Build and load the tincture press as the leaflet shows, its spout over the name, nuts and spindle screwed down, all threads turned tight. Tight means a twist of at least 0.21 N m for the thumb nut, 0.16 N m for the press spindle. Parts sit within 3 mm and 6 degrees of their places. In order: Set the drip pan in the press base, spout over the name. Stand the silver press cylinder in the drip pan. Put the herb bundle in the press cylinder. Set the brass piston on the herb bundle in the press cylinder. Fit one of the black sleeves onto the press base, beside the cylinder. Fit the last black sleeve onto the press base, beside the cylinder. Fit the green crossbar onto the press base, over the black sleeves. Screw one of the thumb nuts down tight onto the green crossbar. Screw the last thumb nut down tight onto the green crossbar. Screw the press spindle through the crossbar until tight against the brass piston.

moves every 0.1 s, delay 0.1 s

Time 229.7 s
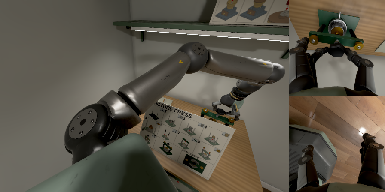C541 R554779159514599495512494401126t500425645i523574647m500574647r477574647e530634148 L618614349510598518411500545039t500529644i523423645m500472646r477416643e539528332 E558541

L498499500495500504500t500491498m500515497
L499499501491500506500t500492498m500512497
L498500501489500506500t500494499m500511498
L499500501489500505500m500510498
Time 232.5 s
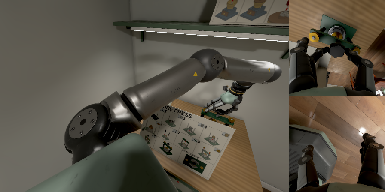C541 R554780159514599495512494401126t500425645i523574647m500574647r477574647e530634149 L618615349500600499593500465039t500530645i523422645m500472646r477412640e546530323 E558541

L499499499500558500500e501500497
L499499499500557499500
L499499499500553499500e497492500
L498499499500533499500
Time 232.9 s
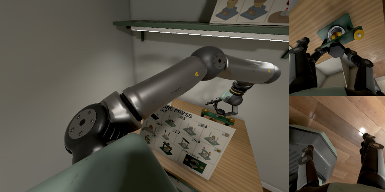C541 R554779159514599495512494401126t500425645i523574647m500574647r477574647e530634148 L618614349499600500534500406040t500529645i523423645m500472646r477416643e546528322 E558541

L498499500500511500500
hold
hold
L499499499499501499500t500490498m500516496r500501500
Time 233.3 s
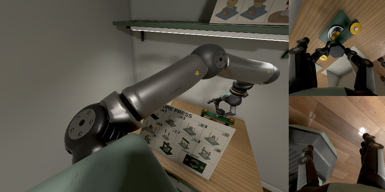C541 R554779158514599495512494401126t500425645i523574647m500574647r477574647e530634148 L618614349499600500515500401040t500529645i523423645m500472646r477417643e546527321 E558541

Lt500497499m500506499
L498499499500493500500t500501500m500500501r500499500
L498499500500481500500m500499500
L499500500499465500500t500501500
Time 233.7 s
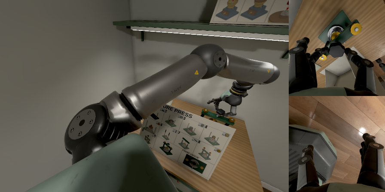C541 R554779158514599495512494401126t500425645i523574647m500574647r477574647e530634148 L619614349499600500522500402043t500530645i523423645m500470647r477416643e546527322 E558541

L498500500499451500500t500501500m500500499
L498499500500446500500t500503500m500498500
L498499501500445500500m500498500r500500499
L498499500499444500500e504510498
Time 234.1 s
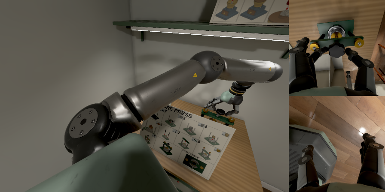C541 R554779158514599495512494401126t500425645i523574647m500574647r477574647e530634148 L619614349500600499582499442046t500532645i523423645m500468647r477416643e547532322 E558541

L498500499499445501500i500495498r500497498e502504499
L498499500500445501500t500501500i500487493r500489493e501500499
L498499500500444501500t500501500i500486492r500487491e500501500
L498499500500444500500i500487492r500489492e500503501
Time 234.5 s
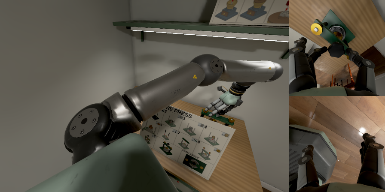C541 R554780158514599495512494401126t500425645i523574647m500574647r477574647e530634149 L619615349500600499597500523049t500534645i523415641m500467647r477410639e547534322 E558541

L498499500500445500500i500488492r500490492e500502501
L498499500499444501500i500490493e501500498
L497499500499444501500i500493494e502502497
L498499499500445500500r500498498e502502498
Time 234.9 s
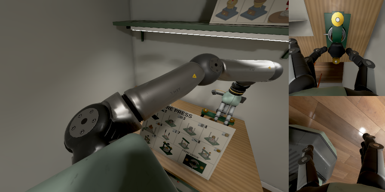C541 R554779159514599495512494401126t500425645i523574647m500574647r477574647e530634148 L619614349500600499547501588049t500534645i523400632m500467647r477399631e547534323 E558541

L498499500500444500500i500498498e501501499
L498500500499445501500r500499499e501501498
L498499500499445500500i500497498e501502499
L498499499500445500500i500496496e501501499
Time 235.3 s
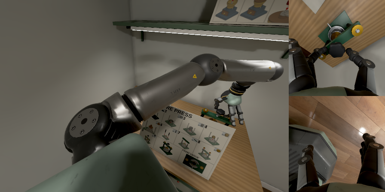C541 R554779159514599495512494401126t500425645i523574647m500574647r477574647e530634148 L619614349500600499466501594049t500534645i523400632m500467647r477398629e547534322 E558541

L498499500499444500500i500498498e501501499
L498499500499444500500e502501497
L498499500499444500500e502501497
L498500499499444500500e501502499
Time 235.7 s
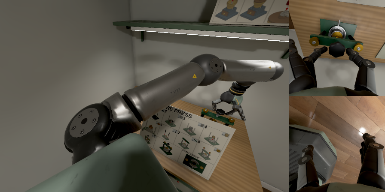C541 R554779158514599495512494401126t500425645i523574647m500574647r477574647e530634148 L619614349500600499407501536049t500534645i523398629m500467647r477398629e547534323 E558541

L498499499499444500500e501502499
L497499500499445501500e501501499
L498499500500444501500e500500500
L498499500500445500500
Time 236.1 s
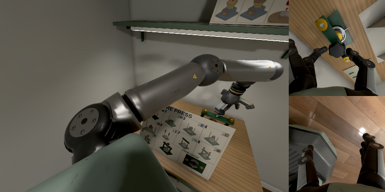C541 R554780158514599495512494401126t500425645i523574647m500574647r477574647e530634148 L618614349500600499411500454049t500534645i523398629m500467647r477398629e547534322 E558541

L498499500500449500500e505511496
L498500500500468500500
L498500500500489500500
hold
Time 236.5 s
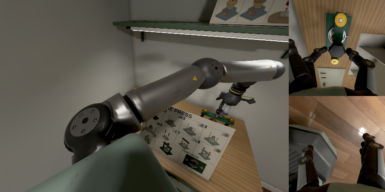C541 R554780158514599495512494401126t500425645i523574647m500574647r477574647e530634149 L619614349500600500453500412049t500534645i523398629m500467647r477398629e548537322 E558541

hold
L498499499
hold
L498499499
L498499498
hold
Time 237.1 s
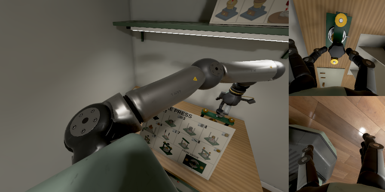C541 R554780159514599495512494401126t500425645i523574647m500574647r477574647e530634149 L619615349500600500453500412049t500534645i523398629m500467647r477398629e549537321 E558541

hold
hold
L497499501500501500500t500497500m500504500
L497500502500502500500t500495500m500505500
Lm500505500
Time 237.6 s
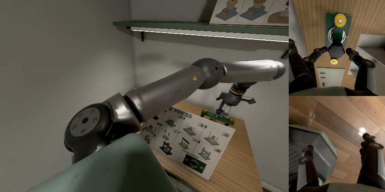C541 R554780159514599495512494401126t500425645i523574647m500574647r477574647e530634149 L619614349500600500452500412048t500534645i523398629m500467647r477398629e549537322 E558541

Lt500501500m500505500
L497499500t500498500m500505499
L497499500500502500500t500492499i500504504m500512497r500503503
L498499500500509500500t500487497i500506505m500519494r500506505
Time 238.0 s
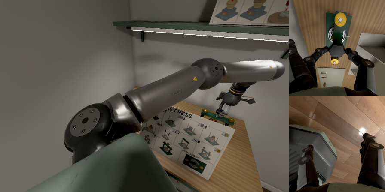C541 R554780159514599495512494401126t500425645i523574647m500574647r477574647e530634149 L618615349500600500451500413044t500532645i523398629m500470647r477398629e548537322 E558541

L498499500500518500500t500487497i500506505m500520494r500506505
L498499499500534500500t500486496i500506505m500520494r500506505
L498499499500548499500i500506505r500506505
L498499499500554499500i500507505r500507505
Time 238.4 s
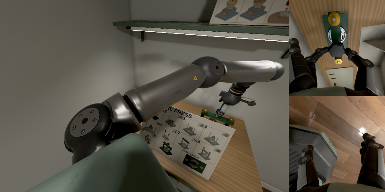C541 R554780159514599495512494401126t500425645i523574647m500574647r477574647e530634149 L618615349500600500428499431041t500530645i523404635m500472646r477404634e548535322 E558541

L498499499501556499500r500507504
L498499499501556500500t500487497m500521494r500507504e499496499
L498499499500555500500i500504502r500507504e502504498
L498499499500555500500i500504503r500507504e502503498
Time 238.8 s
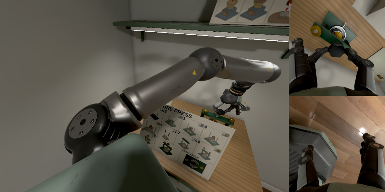C541 R554780158514599495512494401126t500425645i523574647m500574647r477574647e530634149 L618615349500600500400500508041t500530644i523411640m500471647r477412640e546530323 E558541

L497499499500555500500i500505503r500507503e501502499
L497499499500555500500e501502499
L497499499500556500500i500500499r500504502e501502499
L497499499500556500500i500500499e501503499
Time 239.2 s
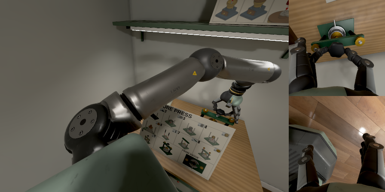C541 R553779158514599495512494401126t500425645i523574647m500574647r477574647e530634148 L618615349500600500439500579041t500530644i523416643m500471647r477420644e546530323 E558541

L497499499500555500500i500502501e501503499
L497499499500555500500i500505503e502503498
L497499500501555500500e501502499
L497499500501555499500e501502500
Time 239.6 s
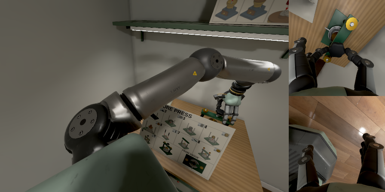C541 R553779158514599495512494401126t500425645i523574647m500574647r477574647e530634148 L618615349500600499519501598041t500530645i523418643m500472647r477422645e546530323 E558541

L496499500500556500500e501503500
L497499501500555500500e502503498
L497499501500555500500e501503499
L497499501500556499500e501501499
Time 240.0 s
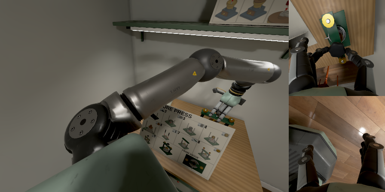C541 R553780159514599495512494401126t500425645i523574647m500574647r477574647e530634149 L618615349500600500586500551041t500531645i523421645m500472647r477422645e546530323 E558541

L497500501500556499500e501500499
L497499501501555499500e501502500
L498499501501555500500e502504498
L498499501500555500500e502503498
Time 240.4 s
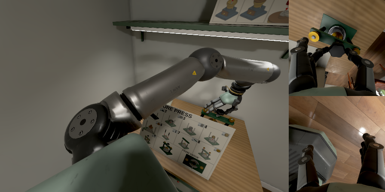C541 R553779158514599495512494401126t500425645i523574647m500574647r477574647e530634148 L618615349500600500595500469041t500531645i523421645m500472647r477422645e546530324 E558541

L498499500500555499500e501500499
L498499500500556499500
L498499500501552499500
L498499500501532500500
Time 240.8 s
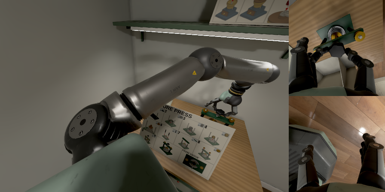C541 R554780159514599495512494401126t500425645i523574647m500574647r477574647e530634148 L618615349500600499540499408041t500531645i523421645m500472647r477422645e545529323 E558541

L498499500500511500500
hold
hold
hold
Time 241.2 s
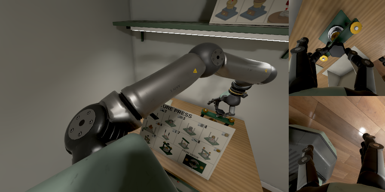C541 R553780159514599495512494401126t500425645i523574647m500574647r477574647e530634149 L618615349500600500512500401041t500531645i523421645m500472647r477422645e544526323 E558541

hold
hold
L498499501
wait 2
L498499501500501500500t500493499m500510498
Lt500501500m500501500
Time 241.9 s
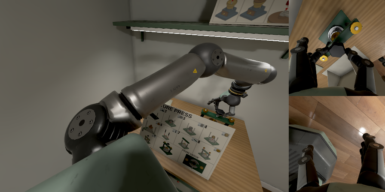C541 R554780159514599495512494401126t500425645i523574647m500574647r477574647e530634149 L618615349500600500513500401041t500531645i523421645m500472647r477422645e545527323 E558541

L498499500500493500500m500499500
L499499500500481500500
L499499500500465500500t500500499m500499500
L499500500500452500500t500501500m500499500
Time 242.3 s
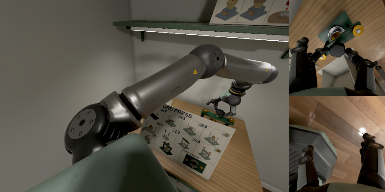C541 R554780159514599495512494401126t500425645i523574647m500574647r477574647e530634149 L618615349500600500532500405044t500533645i523421645m500471647r477422645e545527323 E558541

L498500500500445500500t500503500m500497500
L498500500500444500500t500503500
L498499499500444500500t500502500i500496498m500497500r500495498e504511498
L498499499500444500500t500499500i500488493r500486492e502506499
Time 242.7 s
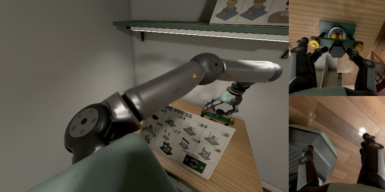C541 R554779159514599495512494401126t500425645i523574647m500574647r477574647e530634148 L618615350500600500591500459049t500535645i523421645m500469647r477422645e547533323 E558541

L498499500500445500500t500499500i500483489r500483490e502503498
L498500500500445500500i500485489r500484489e502502497
L498500499499445500500i500489492r500488491e502502497
L498499499499444500500i500492494r500492494e502501497
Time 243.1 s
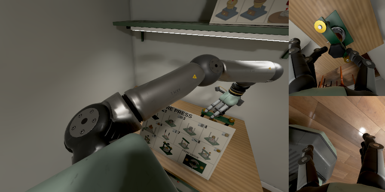C541 R554779159514599495512494401126t500425645i523574647m500574647r477574647e530634148 L618615350500600500591500541050t500535645i523404635m500467647r477404635e547534323 E558541

L498499499500444500500r500495496e502501497
L499499500500445500500i500498498e501502499
L498499500500445500500e502502497
L498499500500444500500e501502499
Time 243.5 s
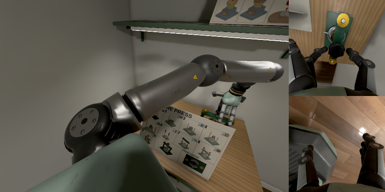C541 R554779159514599495512494401126t500425645i523574647m500574647r477574647e530634148 L619615349500600500529500596050t500535645i523399630m500467647r477397629e548534322 E558541

L498500500500444500500i500497497e500501500
L498500500499445500500e501502499
L498499500499445500500e501503500
L498499500500444500500e501502499
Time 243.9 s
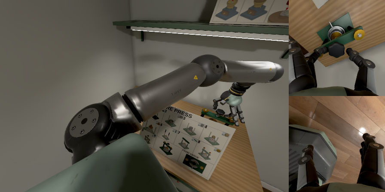C541 R554779159514599495512494401126t500425645i523574647m500574647r477574647e530634148 L619615349500600500457500590050t500535645i523400631m500467647r477397629e548534322 E558541

L498499500500444500500e501502499
L498499499500444500500i500497497e501501499
L498499500500444500500e501501499
L498499500500444500500e501502499
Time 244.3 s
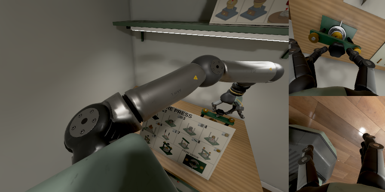C541 R554780158514599495512494401126t500425645i523574647m500574647r477574647e530634148 L618615349500600500401500517050t500535645i523399631m500467647r477397629e548535322 E558541

L498499500500444500500e501502499
L498499500500445500500e501502499
L498499500500445499500e501504500
L498500499500448499500e503508498
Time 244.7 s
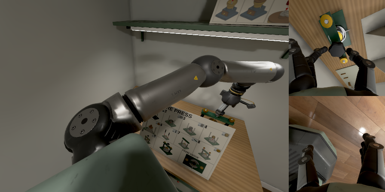C541 R554779159514599495512494401126t500425645i523574647m500574647r477574647e530634148 L618615349500600500422500438050t500535645i523400631m500467647r477397629e548534322 E558541

L498500500500467500500
L498499500500489500500
L498499499
hold
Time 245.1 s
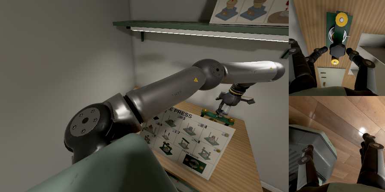C541 R553780159514599495512494401126t500425645i523574647m500574647r477574647e530634149 L618615350500600500452500412050t500535645i523400631m500467647r477397629e549537321 E558541

L498499500500500500500
hold
L497500499499501500500t500497500i500498498m500504500
L497500499499502499500t500495500m500505500
